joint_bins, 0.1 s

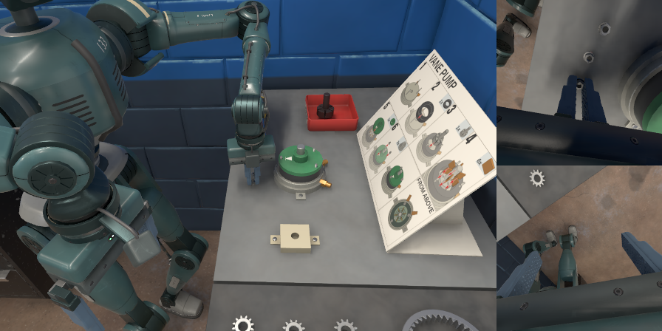R joints -26 128 31 116 -59 76 -139, 385 -287 245, 0 0 -100, 0 -100 0, 110. L joints 87 44 -108 117 78 -73 12, 379 157 22, 0 -1 -100, 89 45 0, 9. Torso joints 427. Base. Camera 639 -440 636, -31 69 -66, 93 37 -6

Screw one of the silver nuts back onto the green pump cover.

128 128 128 128 128 128 128 255 134 132 135 130 137 120 153 1 128 128 128 128
